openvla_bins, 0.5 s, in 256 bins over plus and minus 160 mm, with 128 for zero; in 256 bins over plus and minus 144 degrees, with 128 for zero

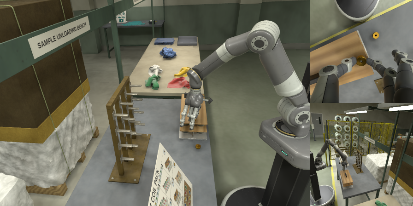R 235 88 1315, 4 87 49, -56 42 -71, 25, tips 0 -26 175, 30 95 176, 0 23 177, -30 95 176. Base. Camera 902, -5 -87 -50

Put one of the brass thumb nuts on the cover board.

127 128 128 130 172 153 17 128 128 128 128 128 128 128 128 128 128 128 128 128 128 128
